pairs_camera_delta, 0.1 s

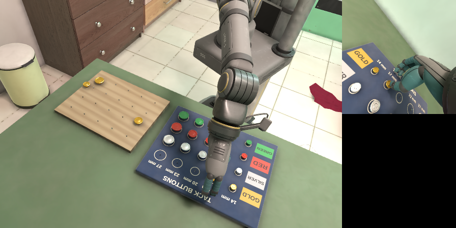R 89 149 565, -8 68 73, -36 66 -66, 26, tips 13 21 103, 20 60 105, 5 60 105. Base. Camera 553, 7 -65 -75

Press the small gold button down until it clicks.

position x=-1 y=+1 z=+0 rotation rx=+0.2 ry=-0.3 rz=+0.4 grip=+2 thumb thumb_x=+0 thumb_y=-2 thumb_z=+1 index index_x=+0 index_y=+1 index_z=+0 middle middle_x=+0 middle_y=+0 middle_z=+0 | base forward=+0 left=+0 turn_left=+0.0
